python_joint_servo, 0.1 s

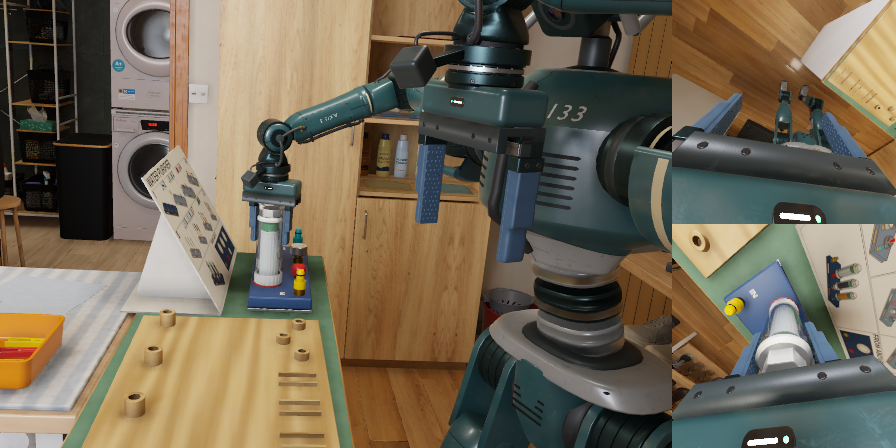R joints 65 110 -87 104 -87 68 122, 245 -578 134, 0 -1 -100, 78 -62 0, 57. L joints 140 50 -116 116 123 -90 59, 362 207 374, 0 0 -100, 0 -100 0, 110. Torso joints 479. Base. Camera 713 658 515, -43 -87 -25, -90 43 7
right.servo_j([1.131, 1.925, -1.512, 1.824, -1.516, 1.192, 2.137])
right.gripper.move(0.057)
left.servo_j([2.436, 0.878, -2.017, 2.033, 2.149, -1.576, 1.035])
left.gripper.move(0.110)
torso.move(0.479)
base.move(0.000, 0.000, 0.000)

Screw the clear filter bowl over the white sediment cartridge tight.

right.servo_j([1.133, 1.930, -1.516, 1.825, -1.514, 1.180, 2.147])
right.gripper.move(0.053)
